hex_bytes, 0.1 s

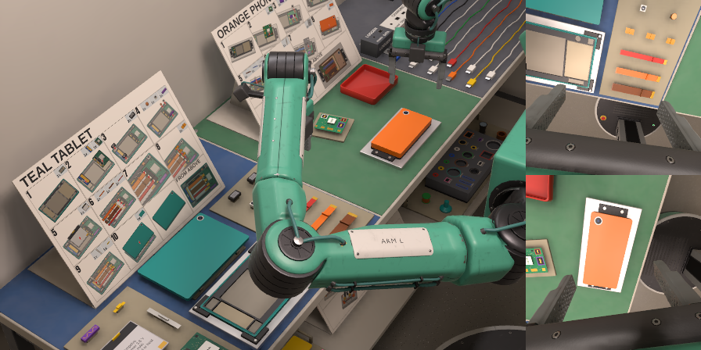R 296 1154 1615, 0 100 1, 97 0 -25, 94. L 6 1092 1275, 0 100 0, 54 0 84, 110. Base. Camera 1318, -3 66 75, 100 4 0

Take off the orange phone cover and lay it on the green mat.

7B67DE9097E47FC9262548097FC801800800800000800800800
